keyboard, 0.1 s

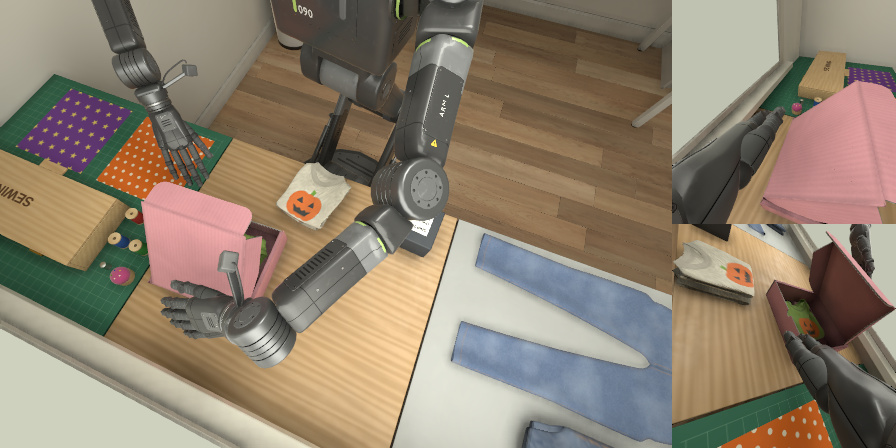R -387 687 479, -2 100 4, 41 4 -91, 29, tips 55 104 74, 27 143 96, 5 154 102, -18 143 101, -40 123 85. L -230 591 105, -11 83 55, 96 -5 28, 30, tips 56 -104 74, 27 -143 97, 4 -154 101, -18 -145 98, -40 -123 85. Base. Camera 779, -1 93 37, 100 1 0

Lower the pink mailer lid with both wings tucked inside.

R> a17 r3 s6 q3 ring 0 0 1 L> x1 middle 0 1 1
